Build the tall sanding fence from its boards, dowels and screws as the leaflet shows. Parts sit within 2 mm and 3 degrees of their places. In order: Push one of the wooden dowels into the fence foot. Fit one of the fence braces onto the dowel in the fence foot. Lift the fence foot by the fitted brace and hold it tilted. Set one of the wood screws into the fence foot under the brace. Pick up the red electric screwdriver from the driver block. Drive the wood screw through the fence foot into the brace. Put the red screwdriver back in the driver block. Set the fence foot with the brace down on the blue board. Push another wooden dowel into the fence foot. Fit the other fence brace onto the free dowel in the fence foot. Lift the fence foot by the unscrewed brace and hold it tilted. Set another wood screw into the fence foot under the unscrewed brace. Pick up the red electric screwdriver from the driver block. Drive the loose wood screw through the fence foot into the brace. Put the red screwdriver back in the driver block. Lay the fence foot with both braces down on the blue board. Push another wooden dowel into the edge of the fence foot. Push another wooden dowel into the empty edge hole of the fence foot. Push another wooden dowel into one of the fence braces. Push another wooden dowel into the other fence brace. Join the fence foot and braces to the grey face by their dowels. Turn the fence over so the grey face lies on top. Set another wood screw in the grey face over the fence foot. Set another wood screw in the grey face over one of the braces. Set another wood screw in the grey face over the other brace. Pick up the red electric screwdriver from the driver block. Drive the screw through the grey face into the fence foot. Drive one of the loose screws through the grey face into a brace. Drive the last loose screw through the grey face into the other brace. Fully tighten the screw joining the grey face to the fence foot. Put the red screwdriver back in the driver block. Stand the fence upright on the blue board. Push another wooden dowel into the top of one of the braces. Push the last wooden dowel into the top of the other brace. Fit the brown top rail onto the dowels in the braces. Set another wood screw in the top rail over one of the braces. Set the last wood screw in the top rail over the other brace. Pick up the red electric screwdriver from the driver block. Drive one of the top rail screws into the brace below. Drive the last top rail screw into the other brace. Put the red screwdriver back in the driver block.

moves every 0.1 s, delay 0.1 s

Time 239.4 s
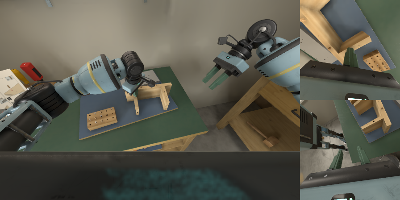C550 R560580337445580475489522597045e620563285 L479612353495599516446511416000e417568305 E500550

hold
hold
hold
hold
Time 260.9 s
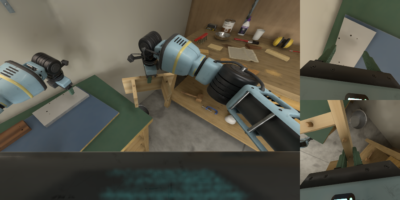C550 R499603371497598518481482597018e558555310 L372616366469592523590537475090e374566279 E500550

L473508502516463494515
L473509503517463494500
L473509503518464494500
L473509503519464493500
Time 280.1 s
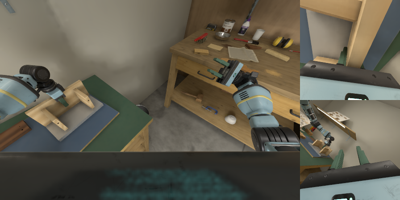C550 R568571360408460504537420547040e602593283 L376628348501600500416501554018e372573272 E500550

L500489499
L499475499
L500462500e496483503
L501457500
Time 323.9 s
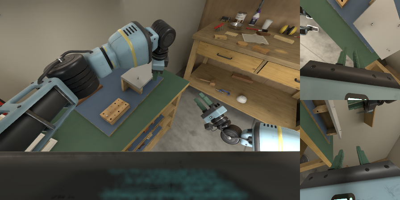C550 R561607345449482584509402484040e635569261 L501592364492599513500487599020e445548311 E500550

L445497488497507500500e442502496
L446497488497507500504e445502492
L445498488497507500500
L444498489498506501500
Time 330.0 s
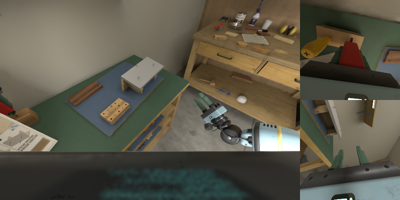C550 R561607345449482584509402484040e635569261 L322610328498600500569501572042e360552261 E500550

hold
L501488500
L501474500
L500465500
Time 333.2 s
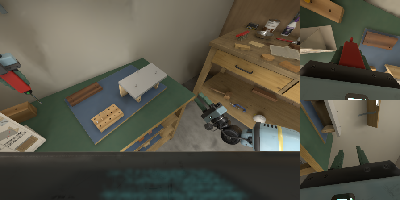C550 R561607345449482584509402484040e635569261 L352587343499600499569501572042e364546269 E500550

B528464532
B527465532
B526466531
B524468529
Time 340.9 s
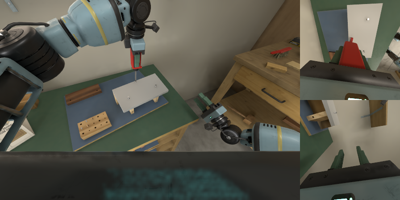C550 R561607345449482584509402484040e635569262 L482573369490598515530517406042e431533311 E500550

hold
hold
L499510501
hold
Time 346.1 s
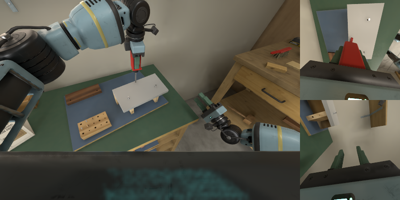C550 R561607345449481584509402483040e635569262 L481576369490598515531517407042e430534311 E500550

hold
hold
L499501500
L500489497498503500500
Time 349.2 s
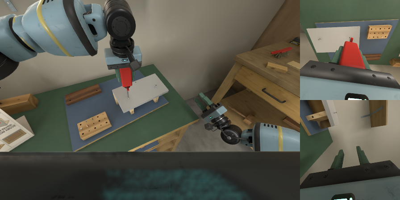C550 R561607345449481584509402484040e635569261 L475574340491599515405496469042e409528305 E500550

L499506501
L499508501
L499509501
L498511501499500500500
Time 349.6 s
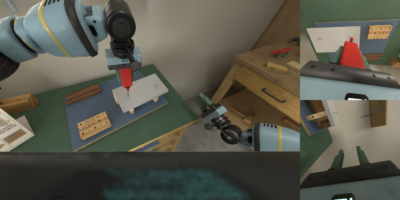C550 R561607345449481584509402484040e635569261 L475575340491598515405496469042e409528305 E500550

L498511502
L498512502
hold
L498512502
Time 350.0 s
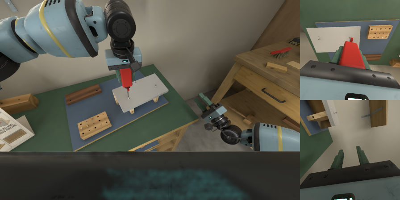C550 R561607345449482584509402484040e635569262 L475575341491598515405496468042e409529306 E500550

L498512502
L498512502
L498513502
hold
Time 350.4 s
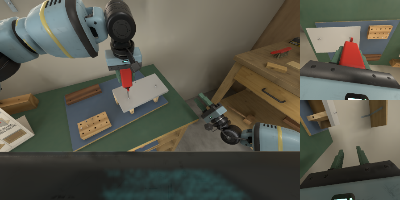C550 R561607345449482584509402484040e635569262 L475575340491598515405496468042e409529306 E500550

L498513502
hold
L498513502
L498513502
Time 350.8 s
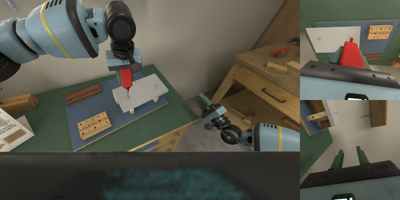C550 R561607345449482584509402484040e635569262 L475576341491598515405496468042e409529306 E500550

L498513502
L498513502
hold
hold
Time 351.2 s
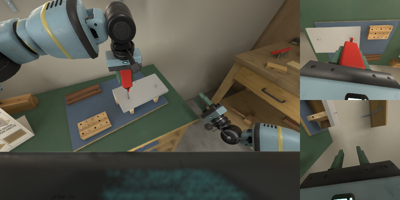C550 R561607345449481584509402484040e635569262 L475576341491598515405496468042e409529306 E500550

hold
hold
hold
L498512502
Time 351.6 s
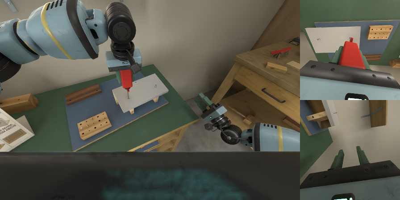C550 R561607345449481584509402484040e635569261 L474576340491598515405496468042e409529306 E500550

hold
hold
L498512502
hold
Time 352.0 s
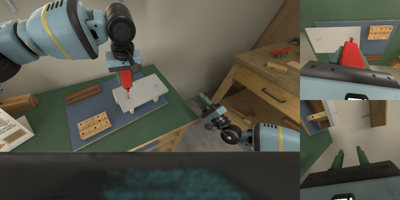C550 R561607345449481584509402484040e635569261 L474577341491598515405496468042e408530306 E500550

L498512502
L499513502
hold
L498513502
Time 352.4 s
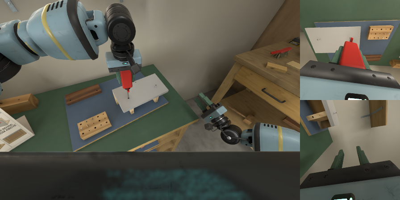C550 R561607345449481584509402484040e635569261 L474577341491598515405496468042e408530306 E500550

L498513503
hold
L498513502
L498514502
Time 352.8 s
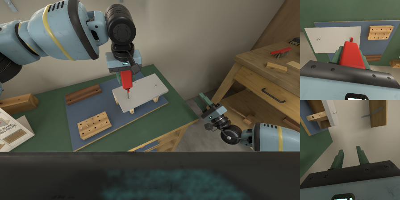C550 R561607345449481584509402484040e635569262 L474577341491598515406496468042e409530306 E500550

hold
hold
L498514503
hold
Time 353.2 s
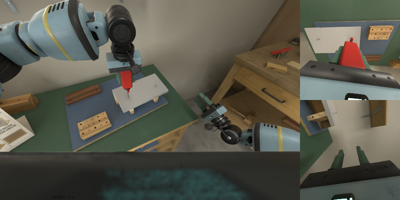C550 R561607345449481584509402484040e635569262 L474578341491598515406496468042e408530306 E500550

L498514503
L498515502
hold
L498515503
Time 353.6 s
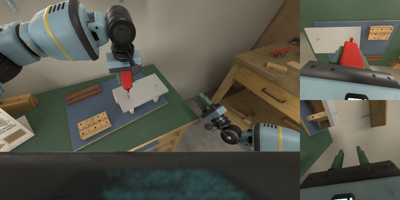C550 R561607345449481584509402484040e635569262 L474578341491598515406496467042e408530306 E500550

L498515503
hold
L498515503
L498516503
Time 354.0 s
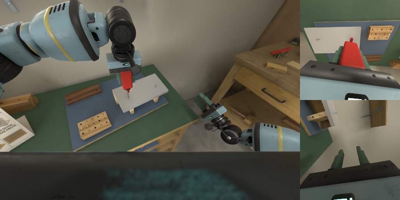C550 R561607345449481584509402484040e635569262 L474578341491598515406496467042e408531306 E500550

hold
hold
hold
hold
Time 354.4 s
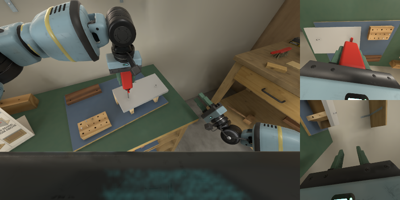C550 R561607345449481584509402484040e635569262 L474579341490598515406496467042e408531306 E500550

hold
hold
hold
hold
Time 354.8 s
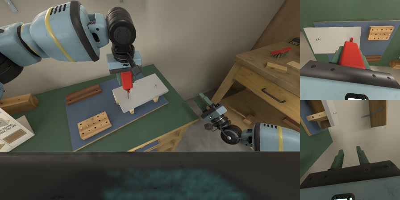C550 R561607345449481584509402484040e635569262 L474579341490598515406496467042e408531306 E500550

hold
hold
hold
hold
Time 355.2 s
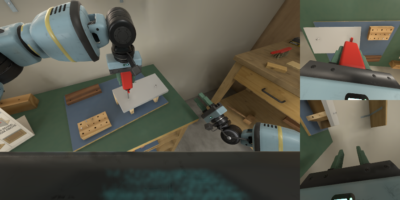C550 R561607345449481584509402483040e635569262 L474579341490598515406496467042e408531306 E500550

hold
hold
hold
hold
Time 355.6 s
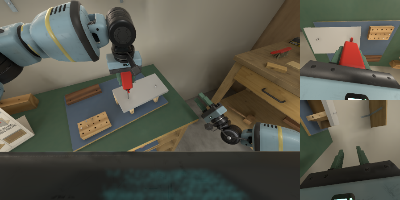C550 R561607345449481584509402483040e635569262 L474579341490598515406496467042e408531306 E500550

L499504501
L501492499499502500500
L506475499500498499500e506484499
L514463500501492499500e515477500
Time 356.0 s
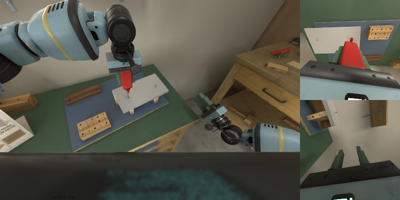C550 R561607344449482584509402484040e636569260 L475576340491599514405496468042e409530305 E500550

L527472508502482498500e530483504
L539489519503472496500e543493508
L544497527504467495500e550497508
L544499527504466494500e552499506
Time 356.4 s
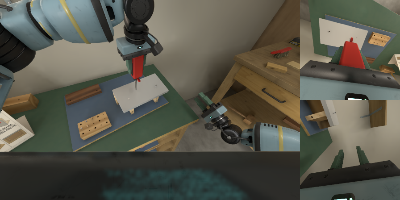C550 R561606345449481584509402483040e635569261 L487566346490598514420501440042e421523307 E500550

L544498526504466494500e554499502
L543498525504466494500e557500498
L539504524504469495500e556505495
L533509523504474496500e551508492
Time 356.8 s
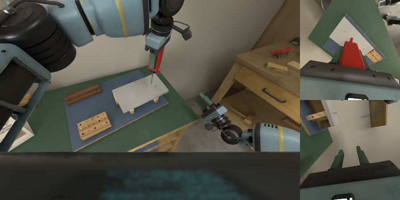C550 R561606345449481584509402483040e635569261 L506566357491599513460509409042e445523308 E500550

L519509515503484497500e530507495
L505505505e509504499
L498502501e499501500
hold
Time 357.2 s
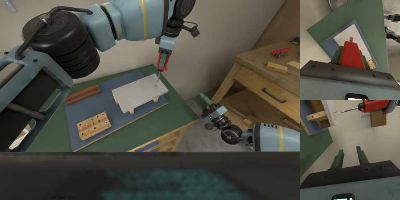C550 R561606345449481584509402483040e635569261 L513569362491599514479512403042e458526306 E500550

hold
hold
hold
hold
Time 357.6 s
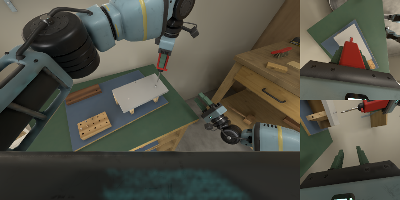C550 R561607345449481584509402484040e635569261 L512569362491599514479512403042e458526306 E500550

hold
hold
hold
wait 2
L498506499
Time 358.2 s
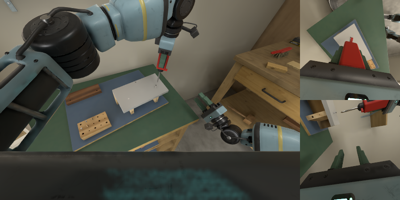C550 R561607345449481584509402484040e635569261 L512569362491599514479512403042e458526306 E500550

L496511499
L496512499
L497508499
L499507500
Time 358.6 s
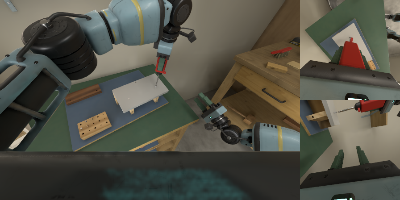C550 R561607345449482584509402484040e635569261 L511574362491599515479512403042e456528307 E500550

L499506501
L500506501
L499508501
L499509501
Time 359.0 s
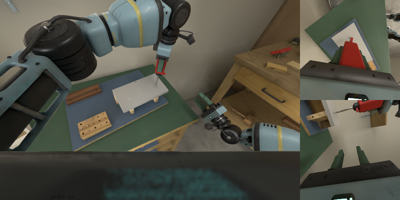C550 R561607345449481584509402484040e635569261 L511575362491598515479513403042e455529308 E500550

L499509501
L499511502
L499512503
L499513503
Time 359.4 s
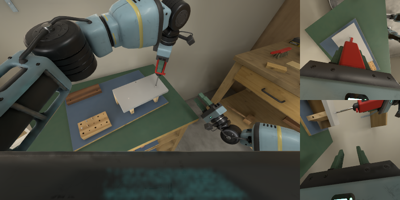C550 R561607345449482584509402484040e635569262 L511576363491598516479513403042e455529309 E500550

hold
L499514502
hold
L499514503
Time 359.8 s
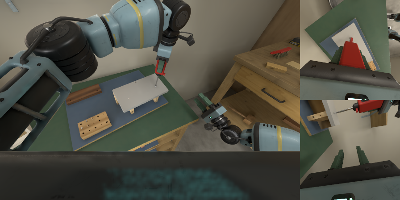C550 R561607345449482584509402484040e635569262 L511576363490598516479514403042e455529309 E500550

L498514503
hold
L499514503
L499514503
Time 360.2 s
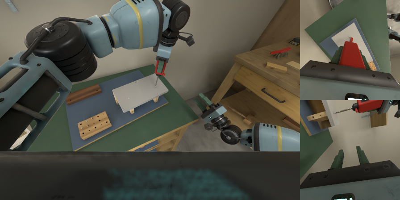C550 R561607345449482584509402484040e635569262 L511576363490598516479514403042e455529309 E500550

hold
L499515503
hold
hold
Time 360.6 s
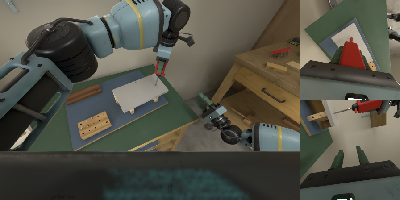C550 R561607345449481584509402484040e635569262 L511577363490598516479513403042e455530309 E500550

L498515503
hold
hold
hold
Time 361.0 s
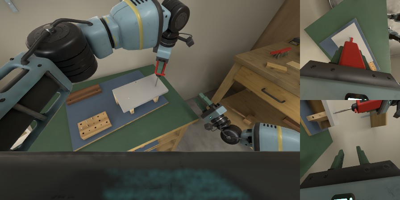C550 R561607345449481584509402484040e635569262 L511577363490598516479514403042e455530309 E500550

hold
L499513502
L499513502
hold
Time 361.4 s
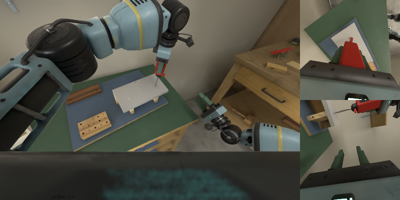C550 R561607345449481584509402484040e635569262 L511577363490598516480514403042e455530309 E500550

L499513502
L499513502
L499513502
L499513502
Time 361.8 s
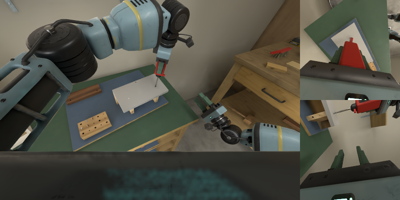C550 R561607345449481584509402483040e635569262 L511578363490598516480514403042e455530309 E500550

L499513502
L499513502
L499514503
hold
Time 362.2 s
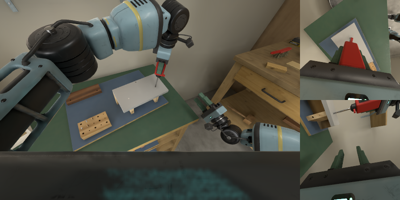C550 R561607345449481584509402483040e635569262 L511578363490598516480514403042e455530309 E500550

hold
L499514502
hold
L499514502
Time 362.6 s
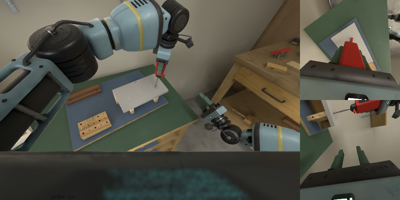C550 R561607345449481584509402484040e635569262 L511578363490598516480514403042e455531309 E500550

L499514503
L499514503
L499515503
hold
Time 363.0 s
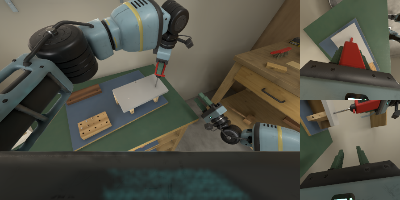C550 R561607345449481584509402483040e635569262 L511579363490598516480513403042e455531309 E500550

hold
L498515503
hold
L498515503
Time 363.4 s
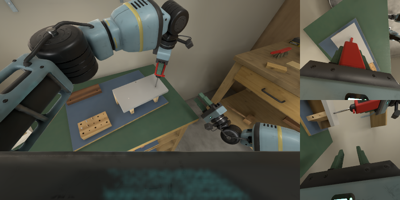C550 R561607345449481584509402483040e635569262 L510579363490598516480513403042e455531309 E500550

L499515503
L499516503
hold
hold
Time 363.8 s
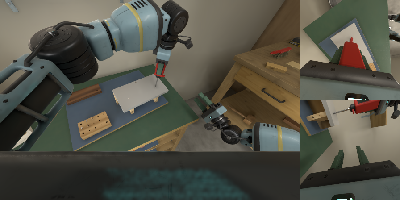C550 R561607345449481584509402483040e635569262 L511579363490598516480514403042e455531309 E500550

L498516503
hold
L498516503
hold
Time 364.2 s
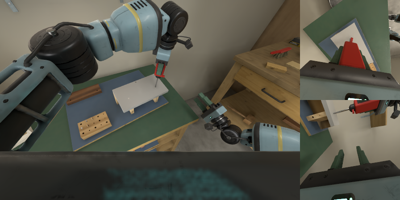C550 R561607345449481584509402483040e635569262 L510580363491598516480514403042e455531309 E500550

hold
L500506501
L500496500
L500480497e501486497
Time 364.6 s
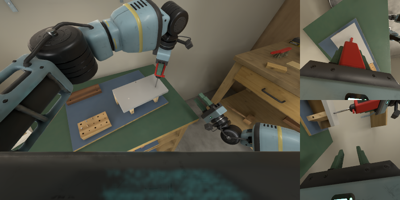C550 R561607345449482584509402484040e635569261 L510579363490598515480513403042e455531308 E500550

L497467495499503500500e499479496
L483471498499511502500e485483499
L466488503497520504500e468494503
L455496507496524504500e459498505
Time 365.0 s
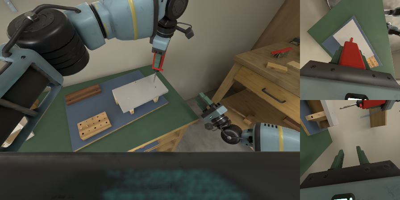C550 R561606345449481584509402483040e635569261 L505568362491598515468511406042e452525308 E500550

L454498508497524504500e459499502
L458505508497521504500e464504501
L466510507498518503500e471506501
L480511505498511502500e483506501
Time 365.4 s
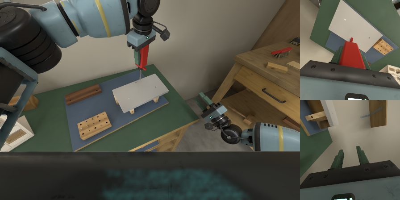C550 R561606345449481584509402483040e636569261 L487569365491598515438506422042e435525309 E500550

L493505503e495503500
Le501501500
L501501500
hold
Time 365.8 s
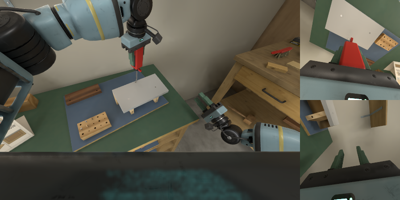C550 R561606345449481584509402483040e635569261 L483571366491599514433505426042e430526309 E500550

hold
hold
L497504504500500499500
L495507507499500498500
L494508507
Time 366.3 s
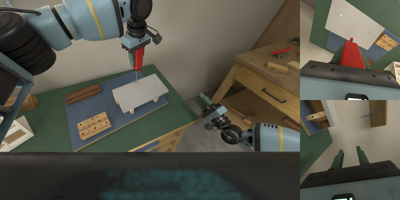C550 R561606345449481584509402483040e635569261 L483571366491599515433505426042e430527309 E500550

L496507506
L498507504
L499507501
L500506500
